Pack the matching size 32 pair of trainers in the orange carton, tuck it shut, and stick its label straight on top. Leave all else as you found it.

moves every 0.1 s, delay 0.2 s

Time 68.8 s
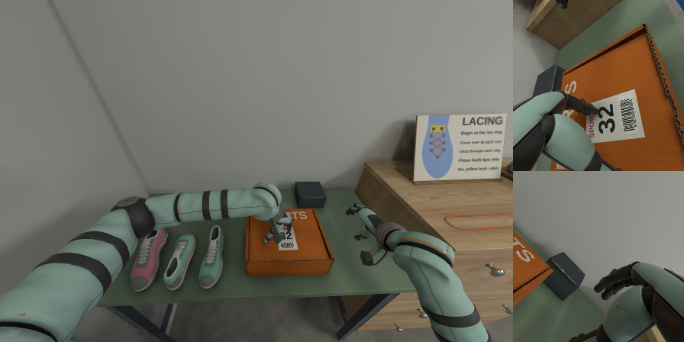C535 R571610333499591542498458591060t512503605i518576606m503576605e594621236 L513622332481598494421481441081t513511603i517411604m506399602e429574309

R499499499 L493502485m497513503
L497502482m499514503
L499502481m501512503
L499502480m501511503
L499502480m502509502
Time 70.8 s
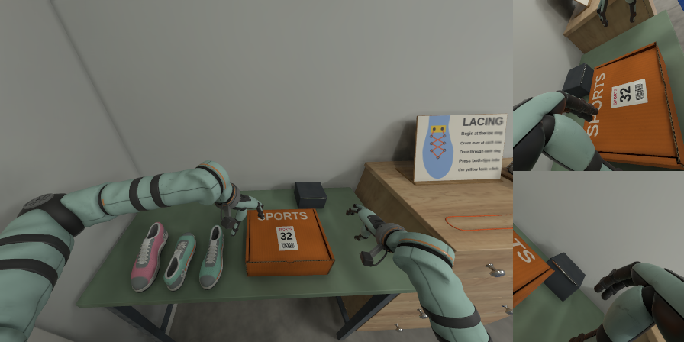C535 R571610332499591542498458591060t512503605i518576606m503576605e595621236 L490600328497600492424493435081t513511603i517411604m504410605e402563301

hold
hold
hold
hold
hold
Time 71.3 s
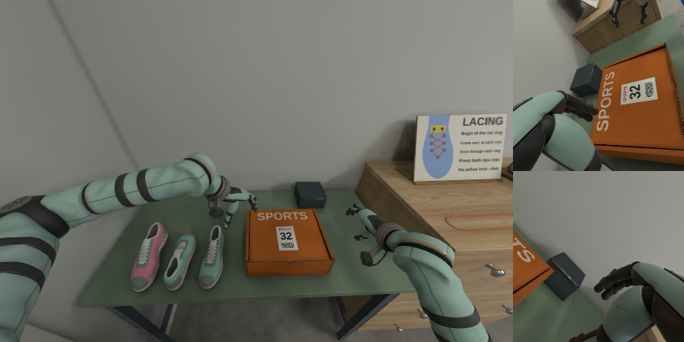C535 R571610332499591542498458591060t512503605i518576606m503576605e595621236 L487597330500600492425495434081t513511603i517411604m504410605e398562299

R499498497
hold
R500498498
hold
hold
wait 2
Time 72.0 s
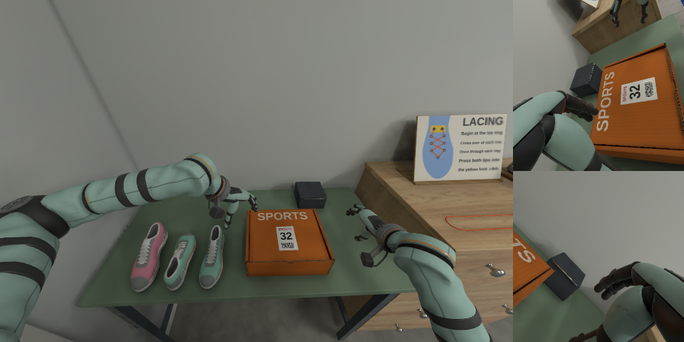C535 R571610332499591542498458591060t512503605i518576606m503576605e595621235 L487597330500600492425495434081t513511603i517411604m504410605e398562299

hold
hold
hold
hold
hold
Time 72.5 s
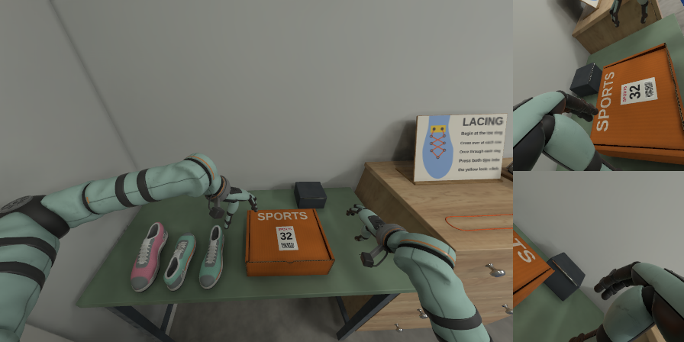C535 R571610332499591542498458591060t512503605i518576606m503576605e595621235 L487597330500600492425495434081t513511603i517411604m504410605e398562299

done
